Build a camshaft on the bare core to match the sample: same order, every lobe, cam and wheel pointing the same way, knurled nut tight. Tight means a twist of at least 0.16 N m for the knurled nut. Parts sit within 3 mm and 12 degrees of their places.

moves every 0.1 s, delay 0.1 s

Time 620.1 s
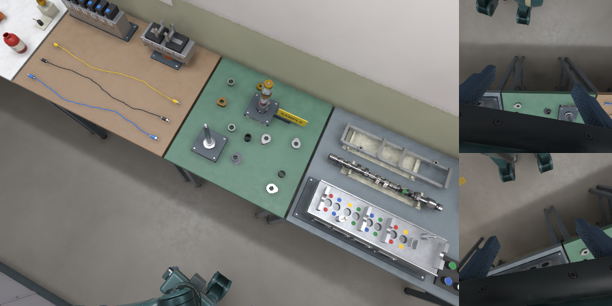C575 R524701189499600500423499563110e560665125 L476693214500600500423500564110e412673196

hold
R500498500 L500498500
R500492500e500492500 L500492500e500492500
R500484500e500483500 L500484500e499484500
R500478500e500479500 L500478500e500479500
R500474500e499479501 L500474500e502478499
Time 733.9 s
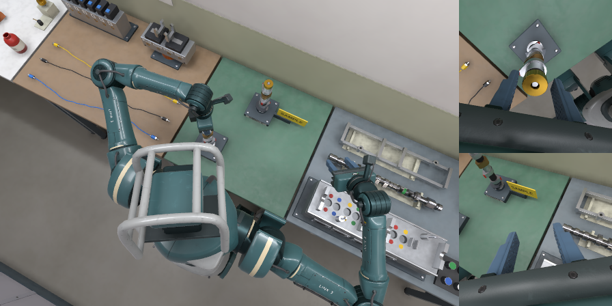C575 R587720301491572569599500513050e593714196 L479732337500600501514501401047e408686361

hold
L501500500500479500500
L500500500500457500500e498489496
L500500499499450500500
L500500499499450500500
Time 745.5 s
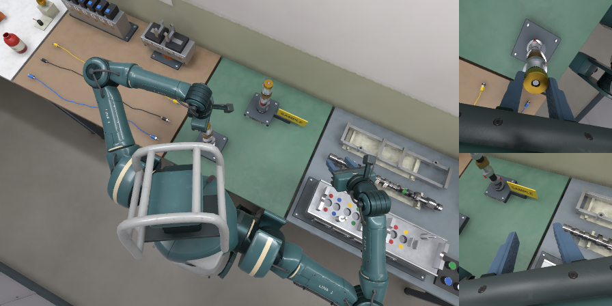C575 R587720301491572569599500513050e593714196 L479733337499600500457500410032e407683360

L502501499500550499500
L502501499500551499500e502508503
L502501499500551499500
L501501499500551499500
L501501498500551499500
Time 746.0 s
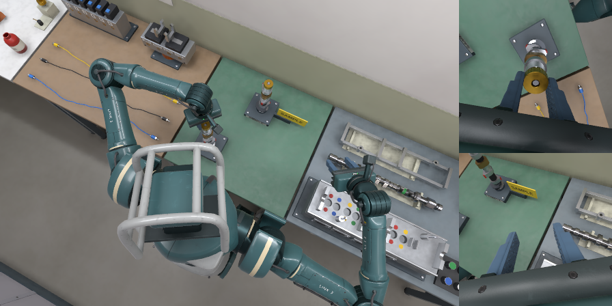C575 R587720301491572569599500513050e593714196 L479733337499600500401499484032e409688362

L501501498500551499500e502507502
L501501498500551499500
L500501498500551499500
L500501498500550500500
L500501499500551500500e502510503
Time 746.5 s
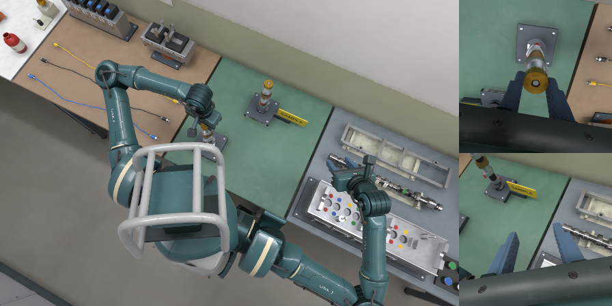C575 R587720301491572569599500513050e593714196 L479733337500600501430499571032e411693364

L499501499499551500500
L499502499500551500500
L499502499500547500513e502506501
L499502499500529501500
L499501500500510500500
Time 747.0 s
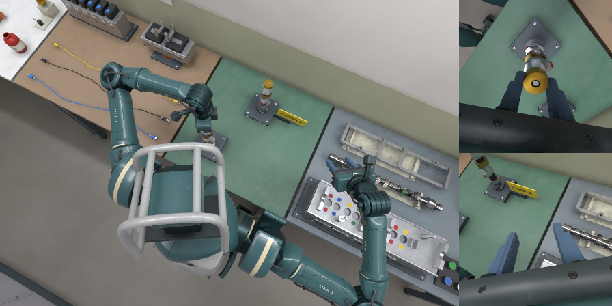C575 R587720301491572569599500513050e593714196 L479733336500600500505500600042e412697365

L500500500
L500500500500500500500
hold
hold
L500500500500479500500
L500500500500457500500
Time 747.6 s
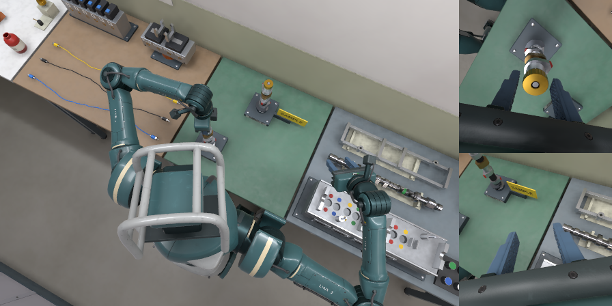C575 R587720301491572569599500513050e593714196 L479733337500600500494500600045e411697364

L500500500500450500500
L500500500500450500500e496491498
L500499500499449500500
L500499500499449499500
L500500500500450500500e496489497
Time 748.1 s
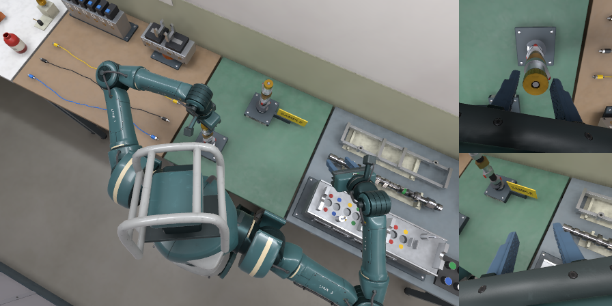C575 R587720301491572569599500513050e593714196 L479733337500600500415500552045e410693363

L500500500500450500500
L500500500500449500500
L500500500500449500500
L500500500500450500500e497489496
L500500500500450500500
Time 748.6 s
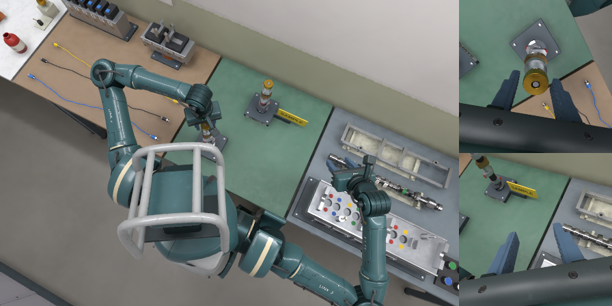C575 R587720301491572569599500513050e593714196 L479733337500600500408500460045e408687362

L500499500500450499500
L500499500499449499500
L500500500499449500500e497489496
L500500500500450500500
L500500500500450500500
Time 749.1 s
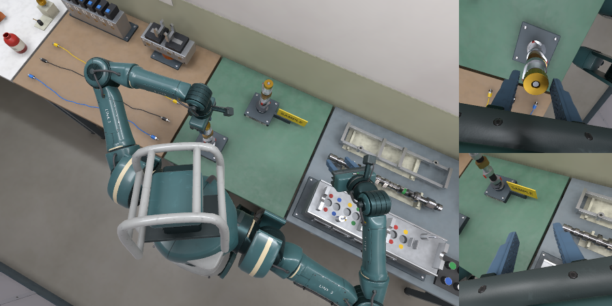C575 R587720301491572569599500513050e593714196 L479733337500600500480500402045e407682360

L500500500500449500500e498490495
L500500500500450500500
L500499500500450500500
L500499500499450500500e498488494
L500500500499450500500
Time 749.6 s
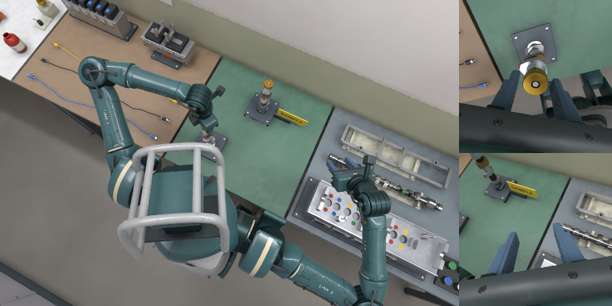C575 R587720301491572569599500513050e593714196 L479733337500600500569500427045e406676357

L500500500500450500500
L500500500500449500500
L500500499500449500500e499487493
L500500499500450500500
L501500500499450500500
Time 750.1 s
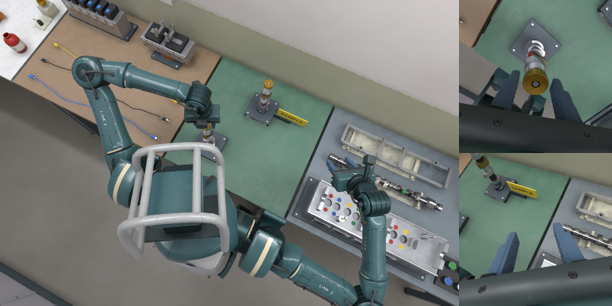C575 R587720301491572569599500513050e593714196 L479733337500600501599500515045e405670353

L500500500499450500500e499487491
L500499500500450500500
L500499500500453500500
L500500500500471500500
L500500500500490500500
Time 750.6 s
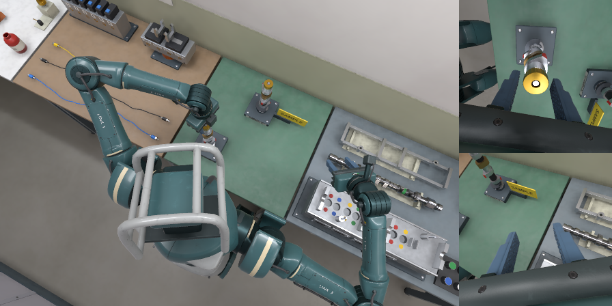C575 R587720301491572569599500513050e593714197 L479733337500600500556500583045e405664349

L500500500
L500500500500500500478
hold
hold
hold
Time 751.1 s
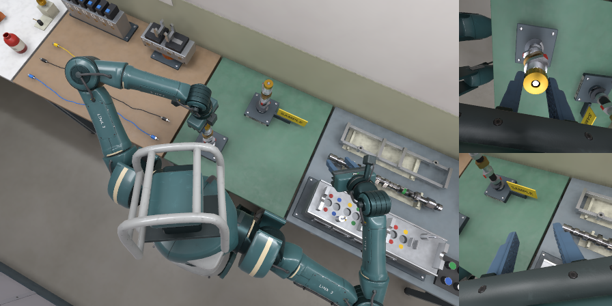C575 R587720301491572569599500513050e593714197 L479733337500600500555500583032e405664349

hold
hold
L500500500500521500500
L500500500500543500500
L500500500500550500500
L500500500500550500500e500510507
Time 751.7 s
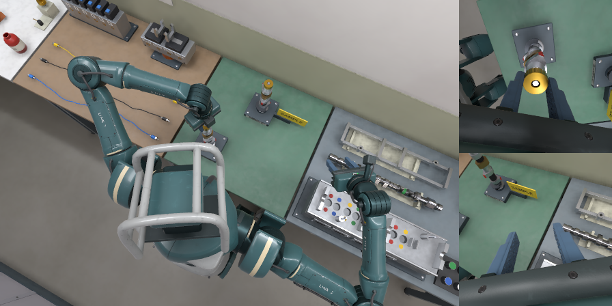C575 R587720301491572569599500513050e593714197 L479733337500600500584500554032e405667351

L500500501501550500500
L500500501501551500500
L500500501501551500500
L500501501501550500500e501510506
L500501501501550500500
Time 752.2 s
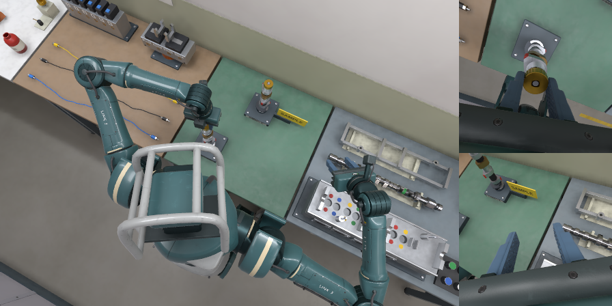C575 R587720301491572569599500513050e593714196 L479733336500600500589500454032e406674356

L501501501501551500500
L501501501501551500500
L501501501501551499500e502508503
L501501500501550499500
L501501500501550499500
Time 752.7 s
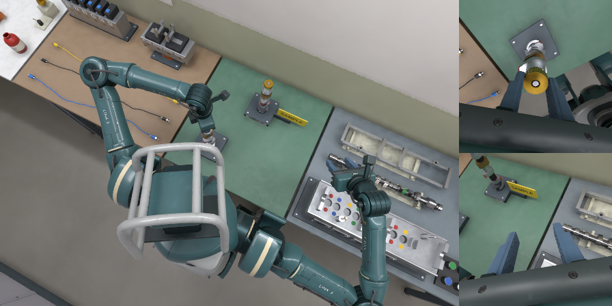C575 R587720301491572569599500513050e593714196 L479733337500600500513500401032e406680359

L501501500501551499500
L501501500501551499500e502509504
L501501500501550500500
L501501500501551500500
L501501500500551499500e502510503
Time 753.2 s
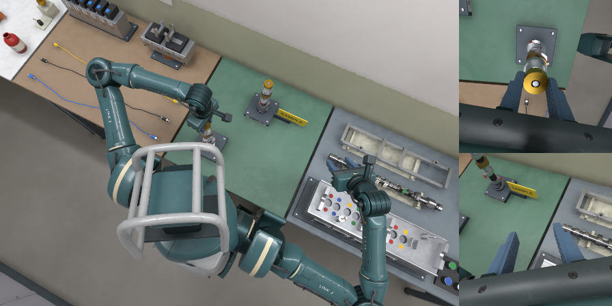C575 R587720301491572569599500513050e593714196 L479733337500600500426500433032e408686361

L501501500500551499500
L501501499500551499500
L500501499500550499500e503508502
L500501499500550499500
L500501499500551499500
